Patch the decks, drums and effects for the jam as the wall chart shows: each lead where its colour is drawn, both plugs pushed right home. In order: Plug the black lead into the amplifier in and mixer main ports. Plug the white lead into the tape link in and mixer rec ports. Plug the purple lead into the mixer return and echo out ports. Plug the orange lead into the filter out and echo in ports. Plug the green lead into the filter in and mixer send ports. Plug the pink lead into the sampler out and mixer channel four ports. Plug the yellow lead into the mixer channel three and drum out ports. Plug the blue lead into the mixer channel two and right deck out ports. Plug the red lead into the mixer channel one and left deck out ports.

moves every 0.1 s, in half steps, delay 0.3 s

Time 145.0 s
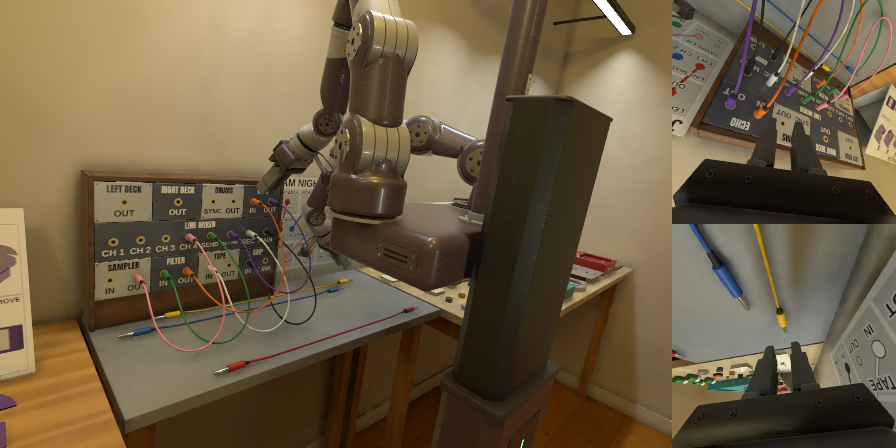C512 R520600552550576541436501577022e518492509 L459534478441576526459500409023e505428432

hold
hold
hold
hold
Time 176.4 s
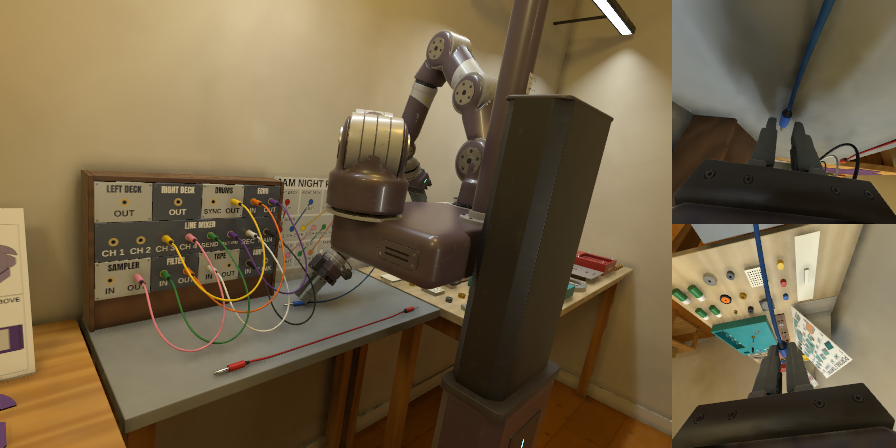C512 R577542558549577542435500576013e563435506 L487610498444576468550500413023e519502486

hold
hold
L500498498500500500478
hold
hold
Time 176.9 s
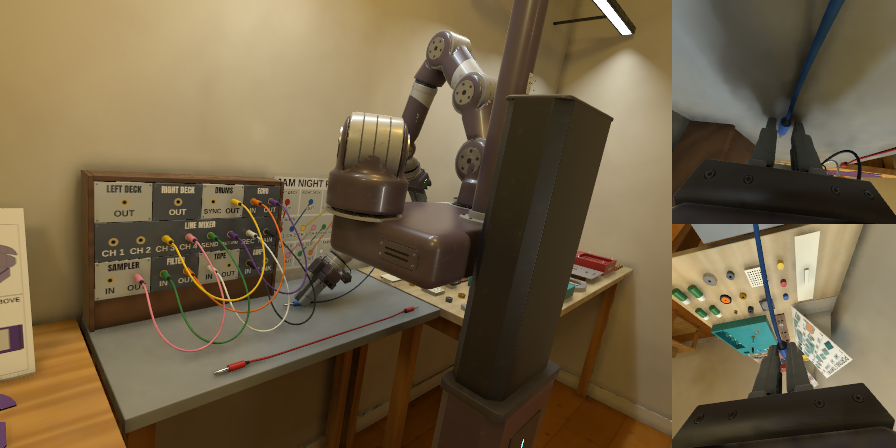C512 R577542558549577542435500576013e563435506 L487612498444577468550500413023e519505486

hold
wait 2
L504466500
L510434503500502500500
L512410503500514500500
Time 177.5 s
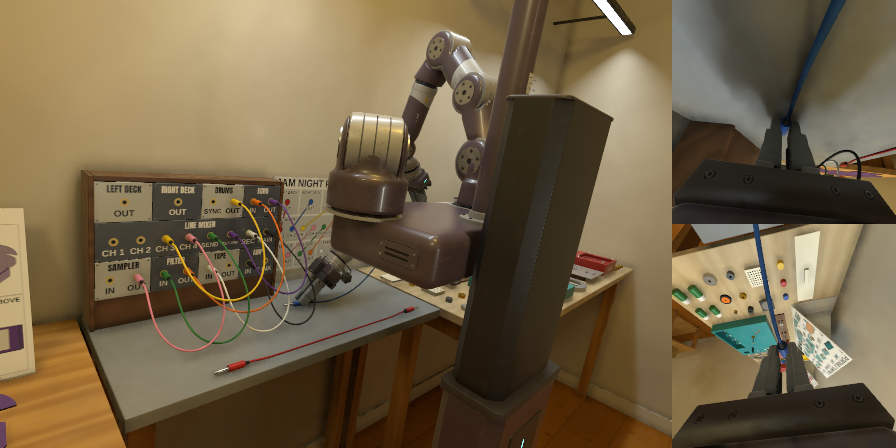C512 R577542558549577542435500576013e563435506 L487612498444576468550500413012e519505486

L508398503498526500500
L504392502498532502500
L502392502498534502500
L502392504498536502500
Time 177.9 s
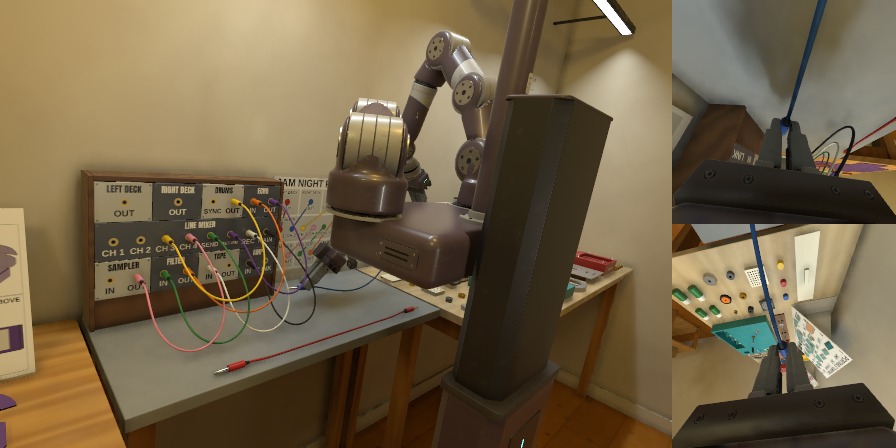C512 R577542558549577542435500576013e563435506 L489598499442577473542501409012e520493485

L500392504500536502500
L500392504500536502500
R495496494500498500500 L500392502498538502500
R471494484502490500500 L500392502498538502500
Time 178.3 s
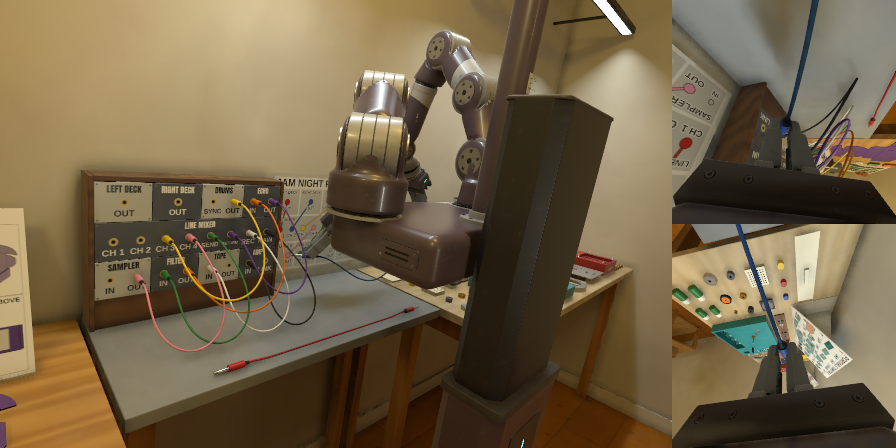C512 R577542558549577542435500576013e563435506 L489575501437577489517501401012e523470479

R444490473502480500500 L496392500500536500500
R421486463500472500500 L483398487500536500500
R408484454498466500500 L466408473500536502500
R404486448500464500500 L445432457500536502500
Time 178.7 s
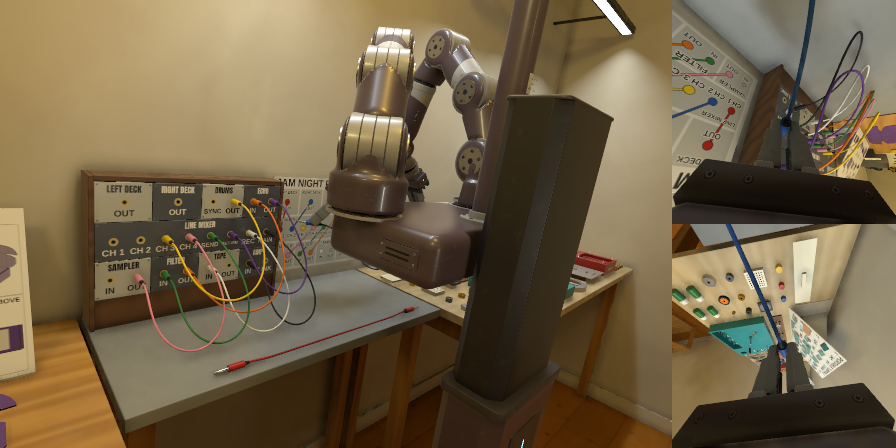C512 R572542556547576545431500572013e562435505 L490552502436577508488500401012e523449465

R404488446500464502500 L429456442500536502500
R404490444498464502500 L423478433500538502500
R407490442498464500500 L423492431500538502500
R409492438500464500500 L423498431498536502500
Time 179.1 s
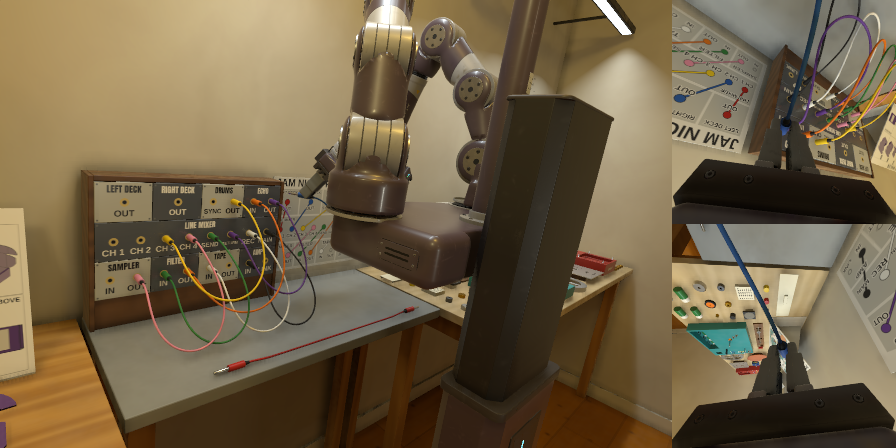C512 R552539547535576555415500553013e556433495 L480535496441577526461501408012e516433446

R413494434498464502500 L425498432498534502500
R427494442498468502500 L435498436500528502500e483510436
R438496449500474502500 L445500443498520502500e483506462
R442496453500474502500 L444500447498516504500e474500480
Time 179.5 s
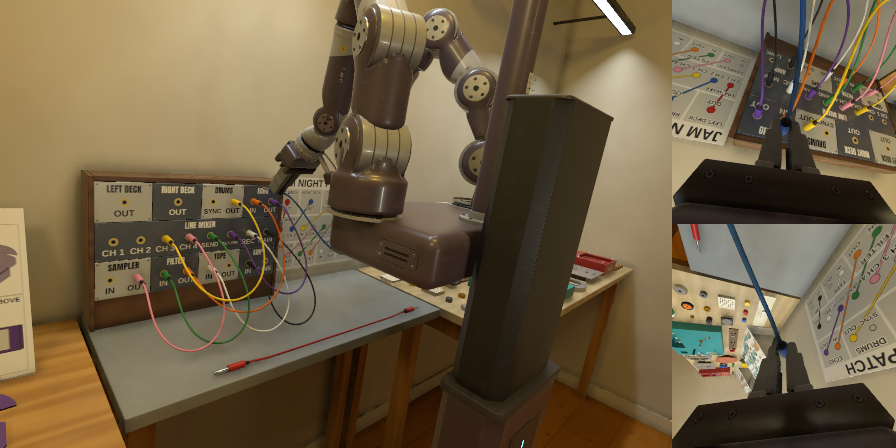C512 R532537534519576562404501528013e551432485 L463533483451577541436501423012e507428429

R430496448498470500500e495498486 L433500442498510502500e458492492
R419496437498466500500e479502468 L421500433e472494498
R414496429500464500500 L414498427
R412494426500464500500e490502481 L414496425e439496485
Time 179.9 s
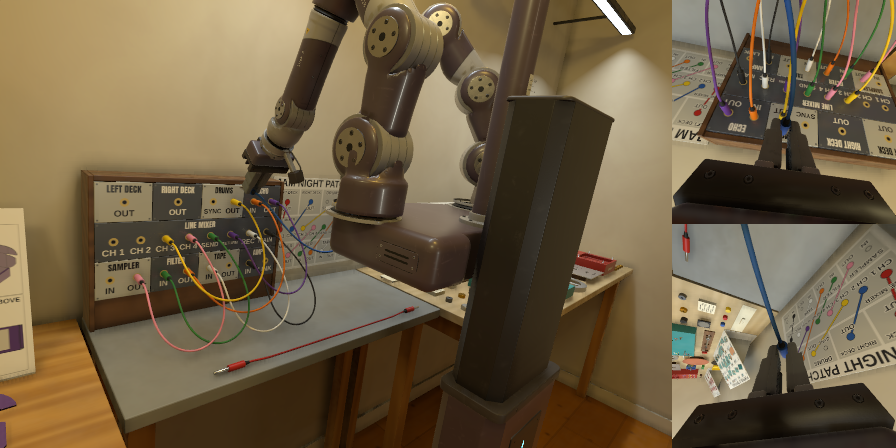C512 R517536523505576565400500508013e549432478 L451533471458576549425500434012e503429419

R412494428498462502500e485510469 L416498425e464498493
R414494429498462502500 L416498429
R416494429500462502500 L418504429
R414494429500462502500e491508485 L421516435e426516476
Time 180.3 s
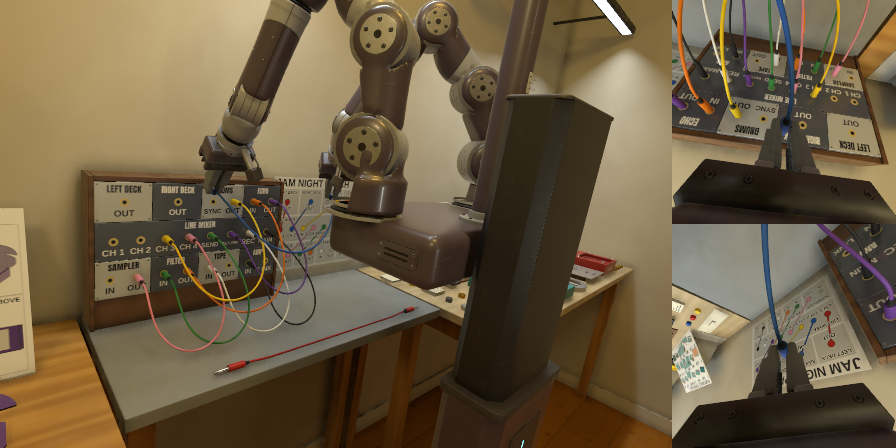C512 R497535508489576564402501482013e544433471 L433534455459577549424501435012e491429416

R414494429500462500500 L436548452498498502500e417534481
R414494429500464500500 L456578472e419558489
R416494429498464502500 L477594490e422570497
R419492433498468502500 L490598501
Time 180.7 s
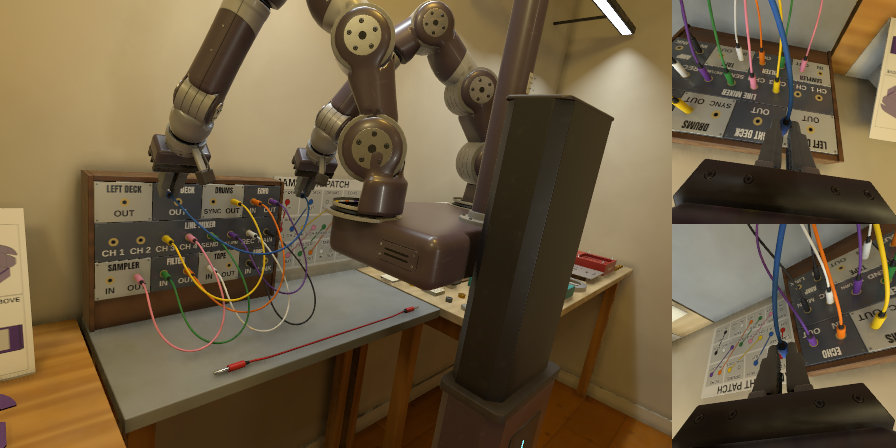C512 R478534493471576558411500455013e540436464 L415537441459577549424501435012e478432410

R434492444500480502500 L498584506
R451496458 L500564504
R476496476 L500534502
R495498492
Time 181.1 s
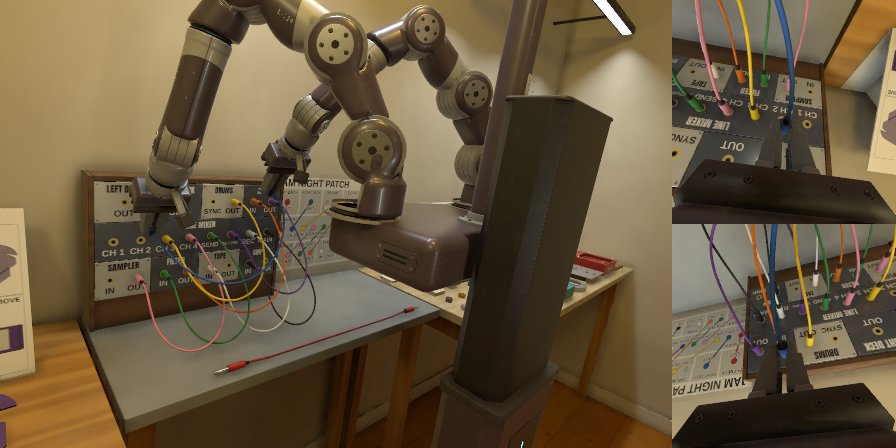C512 R460533479459577550423501436013e535441459 L410558439459577549424501435012e461446410

L506498502
hold
hold
R502498500
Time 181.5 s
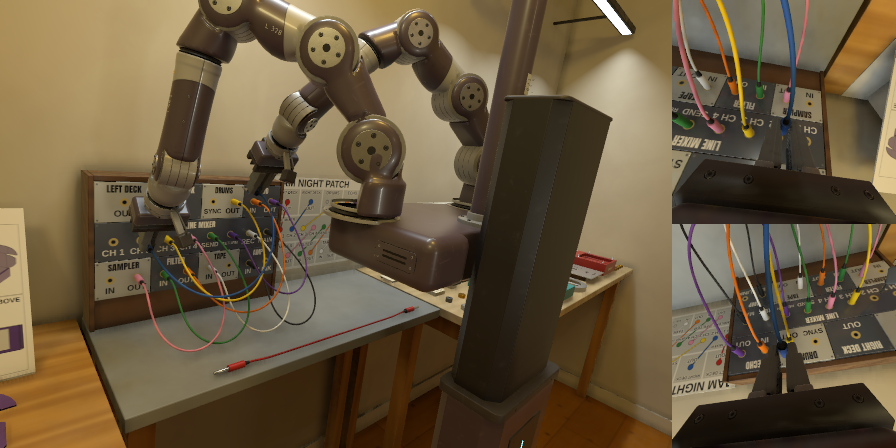C512 R455533474458576549424500434013e532444457 L410564439458577548425500434012e456453410

R504498502 L502498500
L504498502
hold
hold
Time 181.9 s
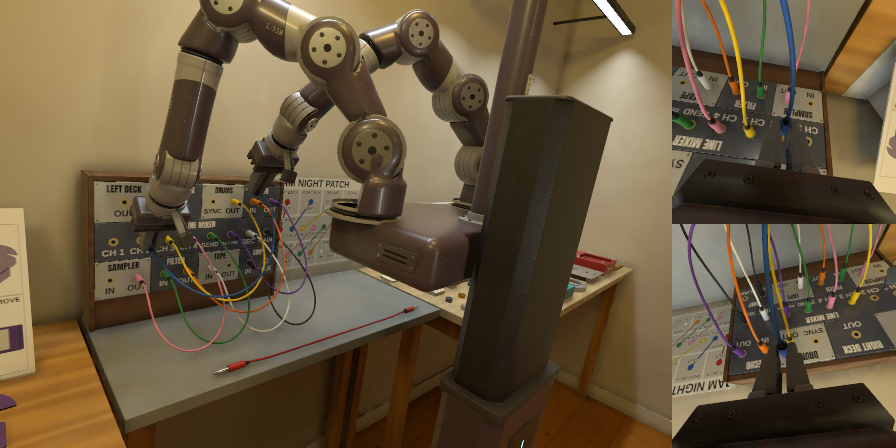C512 R455533475458576549424500434013e532444457 L410564440458577548425500434012e456453410

hold
hold
L500500502500498500500
L495502508
L491500513
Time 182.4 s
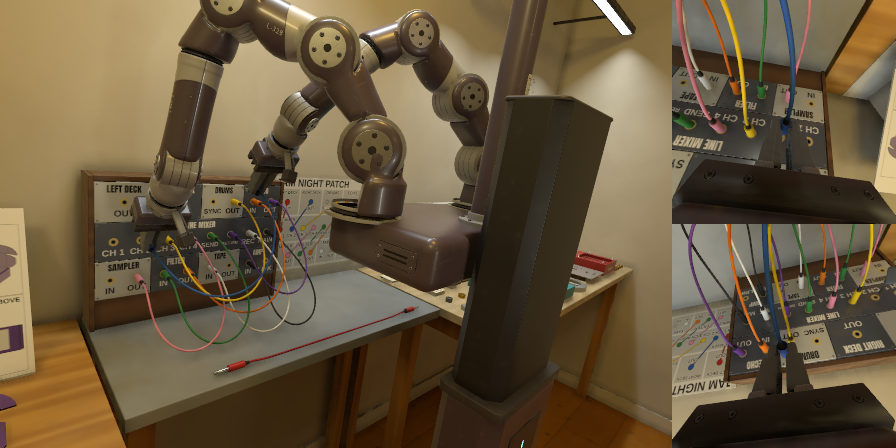C512 R455533475458576549424500435013e532444457 L410564440458577548425500434012e456453411

L489496515
L489496513
L491496511
R504498500 L495496508
